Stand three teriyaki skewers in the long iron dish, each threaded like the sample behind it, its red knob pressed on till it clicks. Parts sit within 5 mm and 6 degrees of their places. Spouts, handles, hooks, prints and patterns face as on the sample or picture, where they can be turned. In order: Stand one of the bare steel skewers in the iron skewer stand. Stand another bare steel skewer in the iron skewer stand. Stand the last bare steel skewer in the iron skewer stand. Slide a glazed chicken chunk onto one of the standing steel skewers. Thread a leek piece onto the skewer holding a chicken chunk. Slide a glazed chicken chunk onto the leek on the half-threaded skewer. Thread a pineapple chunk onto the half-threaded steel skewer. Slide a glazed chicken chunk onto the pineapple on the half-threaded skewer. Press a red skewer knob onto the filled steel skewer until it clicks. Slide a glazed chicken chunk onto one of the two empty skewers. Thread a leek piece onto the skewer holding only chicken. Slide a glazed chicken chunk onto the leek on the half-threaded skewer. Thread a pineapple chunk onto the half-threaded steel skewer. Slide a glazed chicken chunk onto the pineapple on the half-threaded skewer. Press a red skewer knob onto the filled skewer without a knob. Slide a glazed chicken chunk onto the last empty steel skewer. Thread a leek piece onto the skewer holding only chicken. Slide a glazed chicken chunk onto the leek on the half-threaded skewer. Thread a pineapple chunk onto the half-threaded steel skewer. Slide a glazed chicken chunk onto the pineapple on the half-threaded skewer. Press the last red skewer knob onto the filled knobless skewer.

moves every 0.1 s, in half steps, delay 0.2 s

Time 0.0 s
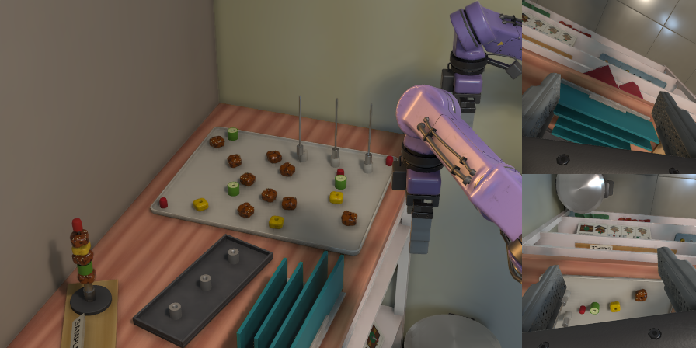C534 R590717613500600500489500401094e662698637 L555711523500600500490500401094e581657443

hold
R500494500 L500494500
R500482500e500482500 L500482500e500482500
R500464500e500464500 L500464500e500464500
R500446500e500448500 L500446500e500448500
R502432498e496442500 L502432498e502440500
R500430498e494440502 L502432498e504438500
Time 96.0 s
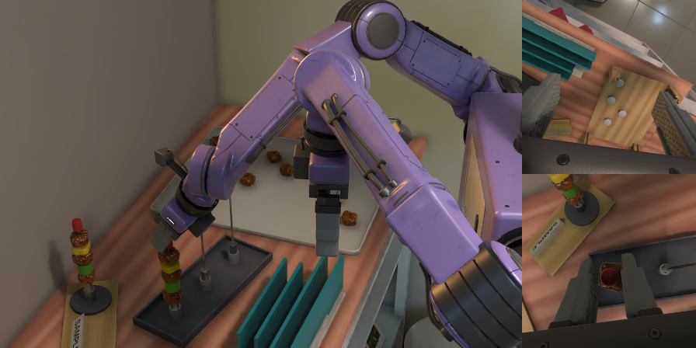C534 R450726539454584530555500584027e537639562 L516673477500600500490500401094e550637402

R500480502
R498468502
R498462502
R498466502
hold
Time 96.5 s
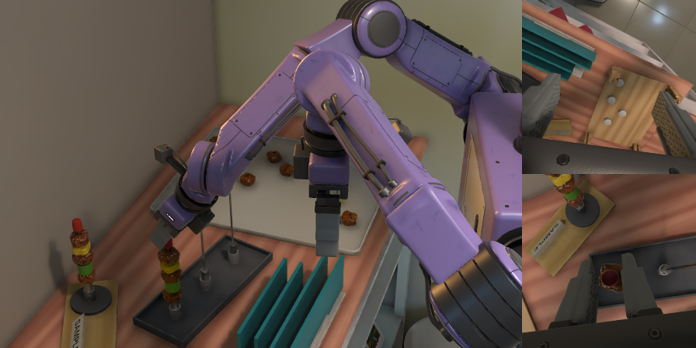C534 R449723539454584530555500584027e537638563 L516673477500600500490500401094e550637402

R500488500
hold
hold
hold
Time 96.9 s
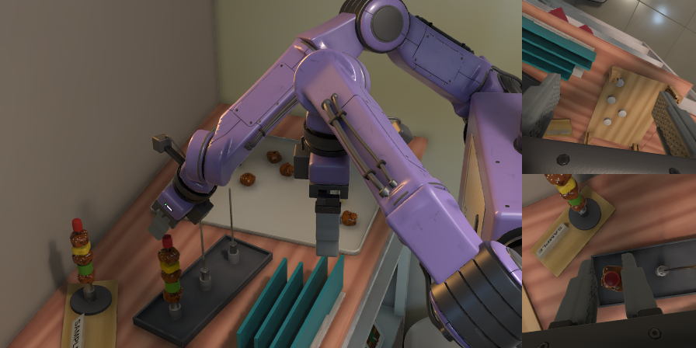C534 R449719539454584530555500584027e538637563 L516673477500600500490500401094e550637402

hold
hold
R500500500500500500473
hold
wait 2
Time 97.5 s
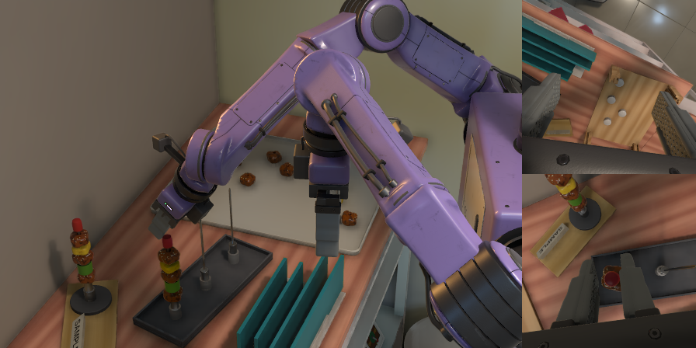C534 R449719539454584530555500584010e538637563 L516673477500600500490500401094e550637402

R500502500
R500508502
R500516502
R500522502
R498522500
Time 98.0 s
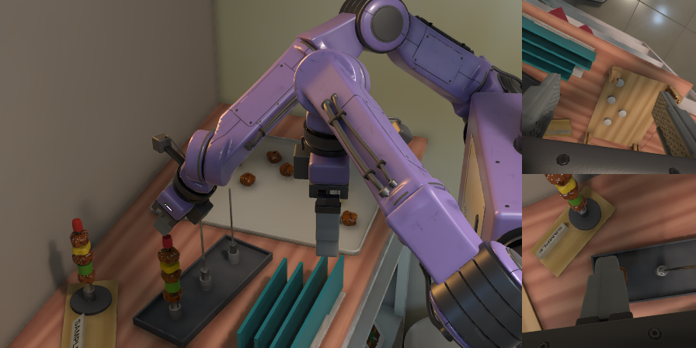C534 R449719539454584530555500584000e538637563 L516673477500600500490500401094e550637402

R500524500
R498526502
R498528502
R496528504
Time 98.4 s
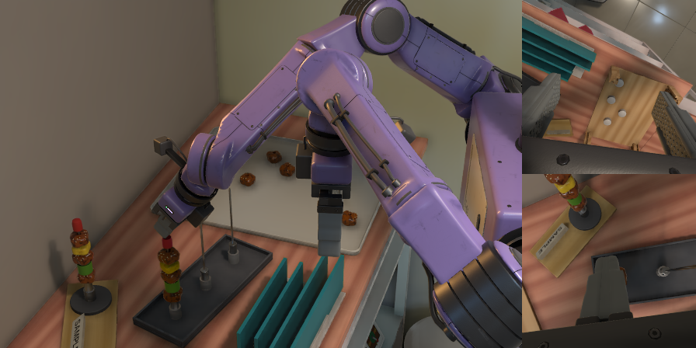C534 R449720539453583530555501584000e538637563 L517673477500600500490500401094e550637402

hold
hold
R498518502
R500510500
R500504500
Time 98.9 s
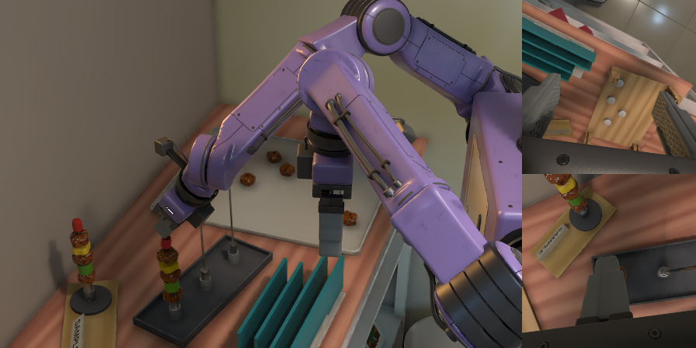C534 R449721539453583530555501584000e538638563 L517673477500600500490500401094e550637402

R500498500
R500492502
R500488500
R500486500
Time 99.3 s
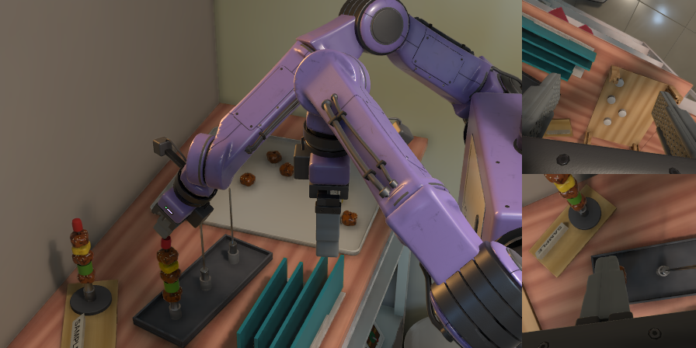C534 R449721539454584530555500584000e538637563 L516673477500600500490500401094e550637402

hold
hold
hold
hold
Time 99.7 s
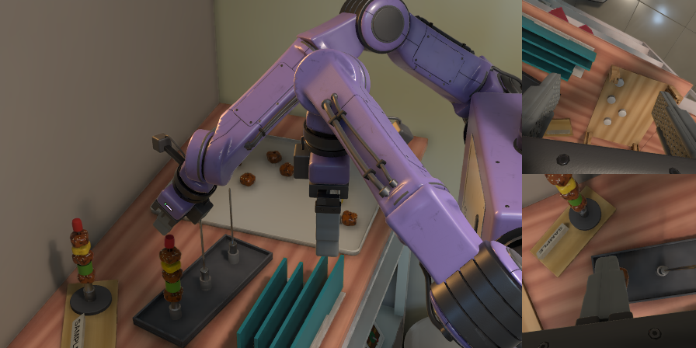C534 R449719539454584530555500584000e538637563 L516673477500600500490500401094e550637402

R500500500500500500532
hold
hold
hold
R502506500
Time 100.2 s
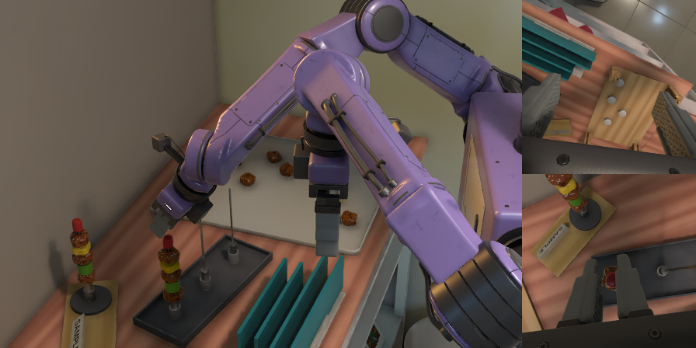C534 R449719539454584530555500584031e538637563 L516673477500600500490500401094e550637402

R502516500
R504526500
R504532498
R504528498
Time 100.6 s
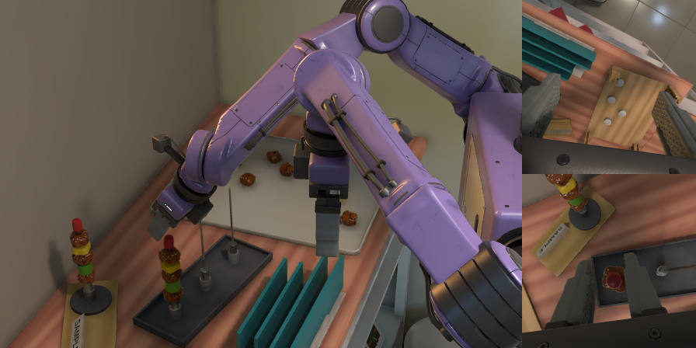C534 R449720539454584530555500584032e538637563 L516673477500600500490500401094e550637402

hold
hold
R500504500
hold
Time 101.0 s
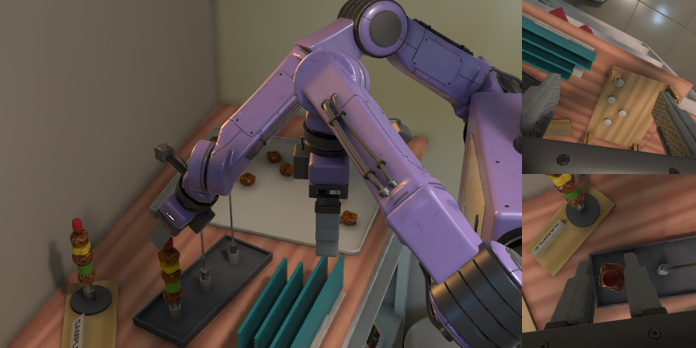C534 R450724539454584530555500584032e537638562 L516673477500600500490500401094e550637402

hold
hold
R500500500500500498468
hold
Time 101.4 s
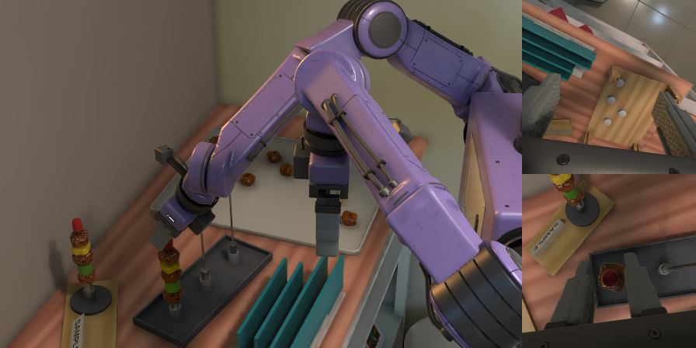C534 R450724539454584530555500584032e537638562 L516673477500600500490500401094e550637402

hold
hold
hold
hold
hold
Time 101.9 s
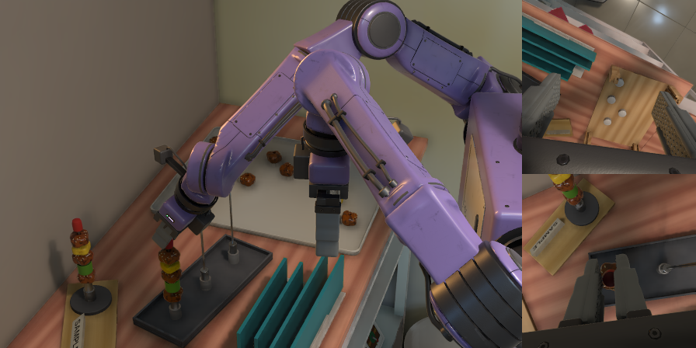C534 R450724539455584530555500584016e537639562 L516673477500600500490500401094e550637402

hold
R500496500
R500492500
R500490500
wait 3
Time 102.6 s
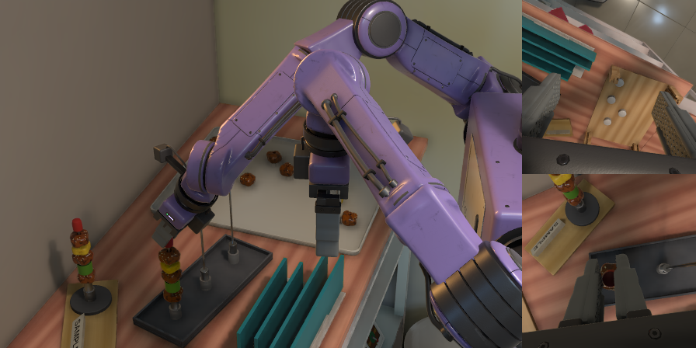C534 R450724539455584530555500584016e537638562 L516673477500600500490500401094e550637402

hold
hold
hold
R502500500
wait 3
R502490500e502496510
R502480500498500500500
R500466500496500496500
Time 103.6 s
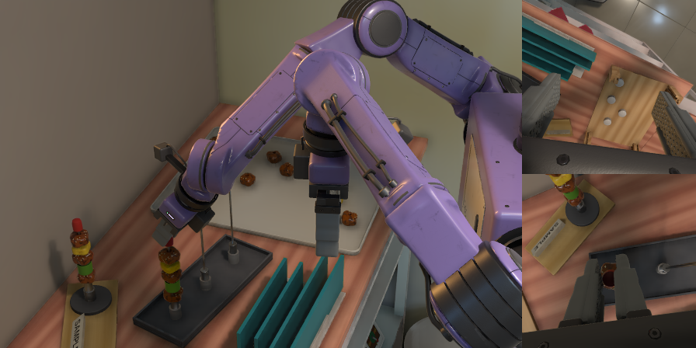C534 R450723539455584530555500584016e537638562 L516673477500600500490500401094e550637402

R500462500492500490500
R498468502
hold
hold
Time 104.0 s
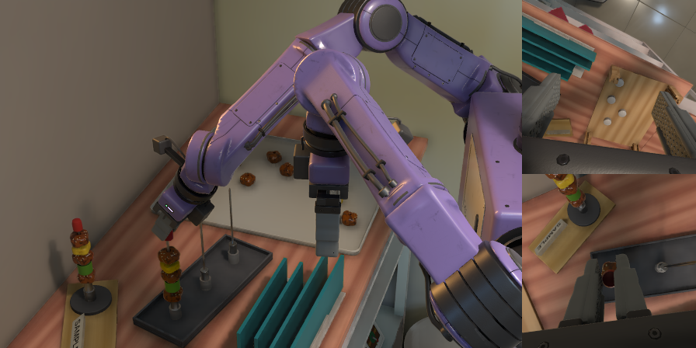C534 R450719539456585529555500584016e538637565 L516673477500600500490500401094e550637402

R500498500
hold
hold
R500508500
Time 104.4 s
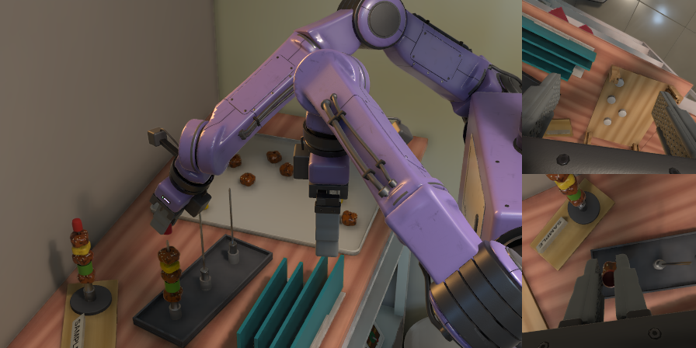C534 R450717539459587527555500584016e538637566 L516673477500600500490500401094e550637402

R500516500
R500524500
R500526500
R500528500
R500530500
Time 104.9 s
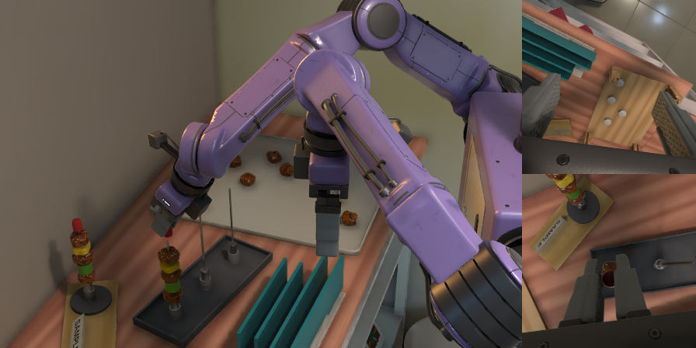C534 R450719539459587527555500584016e537638566 L516673477500600500490500401094e550637402

R500532500
R500532500
R500526500
R500520500
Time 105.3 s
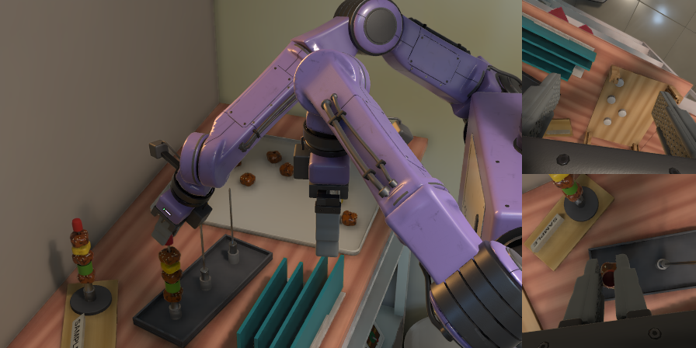C534 R450724539459587527555500584016e536640565 L516673477500600500490500401094e550637402

R500522502
R498524502
hold
R498522502
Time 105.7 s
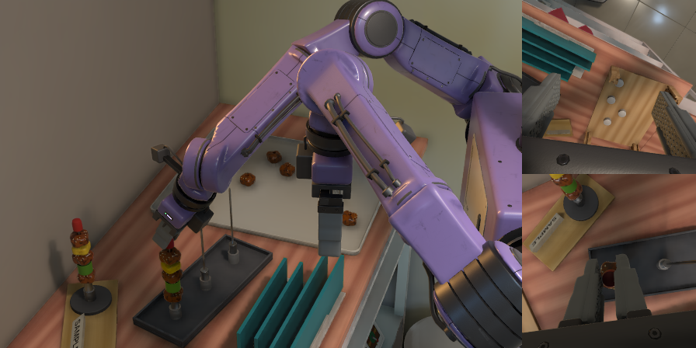C534 R450725539458586527555500584017e535640564 L517673477500600500490500401094e550637402

hold
hold
R500510500
R500502500
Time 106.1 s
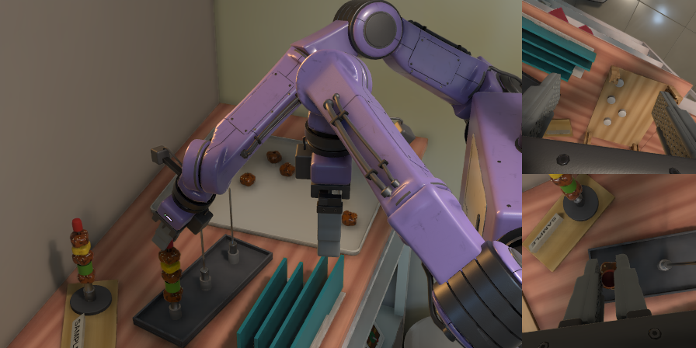C534 R450725539458586527555500584016e535640564 L517673477500600500490500401094e550637402

R500496500
R500492500
R500490500
hold
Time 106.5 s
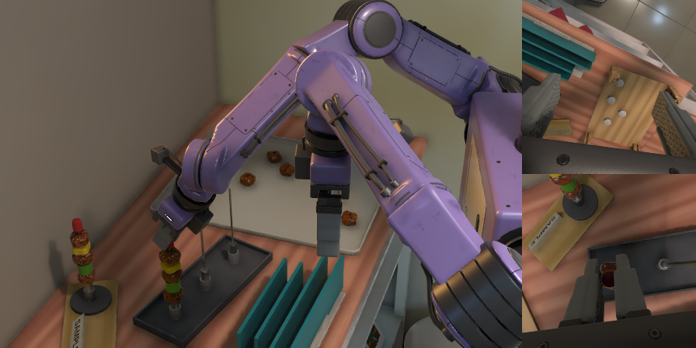C534 R450725539458587527555500584016e536640564 L516673477500600500490500401094e550637402

hold
hold
hold
hold
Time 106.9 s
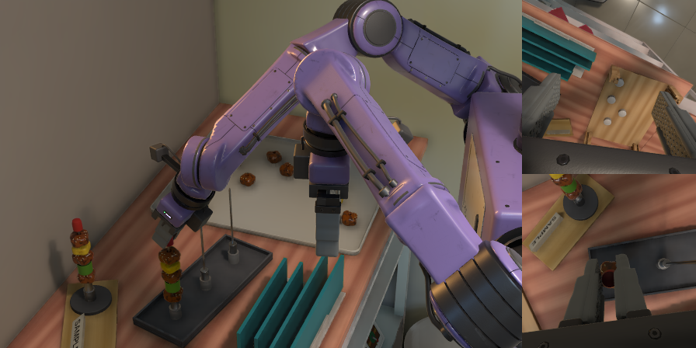C534 R450724539459587527555500584016e536639565 L516673477500600500490500401094e550637402

hold
R502506500
R502512502
R500512502
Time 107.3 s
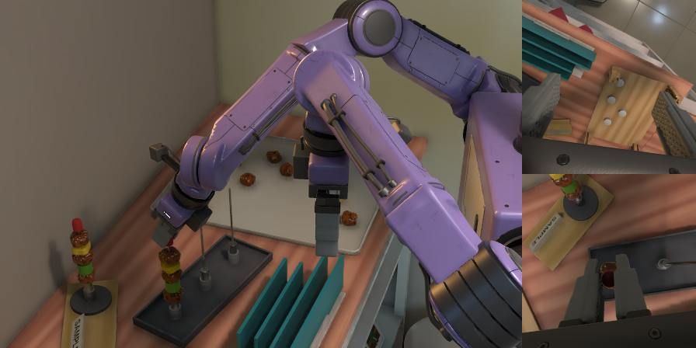C534 R450724539459587527555500584016e536639565 L516673477500600500490500401094e550637402

R500510502
hold
hold
hold
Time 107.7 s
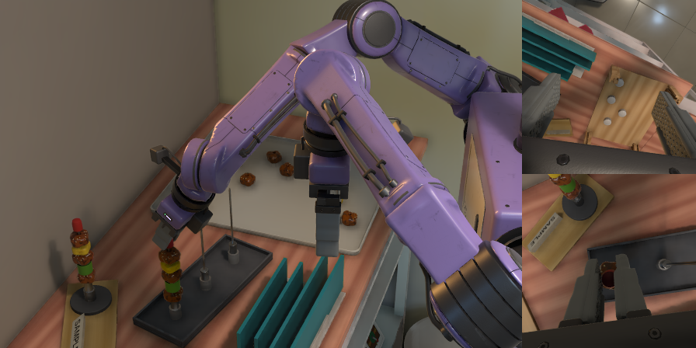C534 R450725539458587527555500584016e536640565 L516673477500600500490500401094e550637402

hold
R498504500498500498511
hold
R498502500
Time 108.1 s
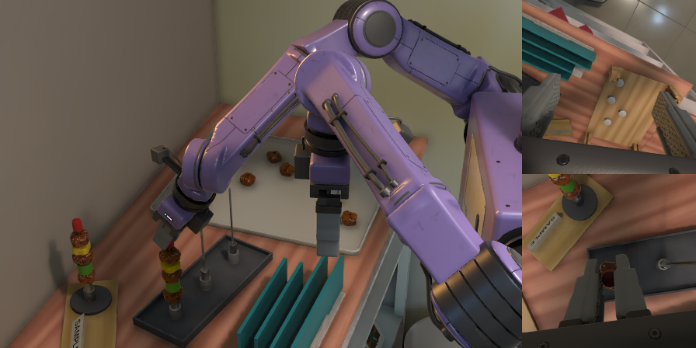C534 R450725539458587527555500584017e536640565 L517673477500600500490500401094e550637402

R500500500500500500500
R502498498500500498500
R502490498492500490500
R504482496485500477500
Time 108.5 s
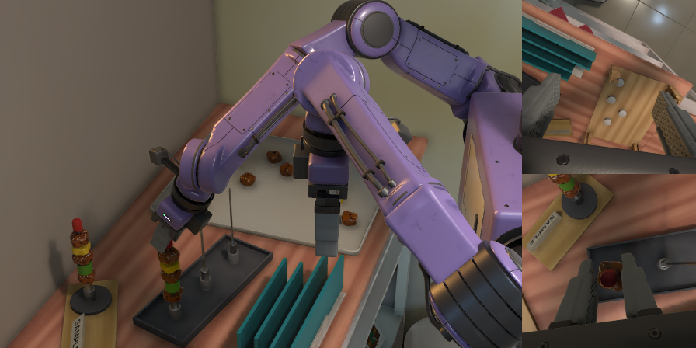C534 R450726539459587527555500584027e535640565 L516673477500600500490500401094e550637402

R504476498477500467500
R506478498474500459500
R506480498472500457500
R506484498472500457500
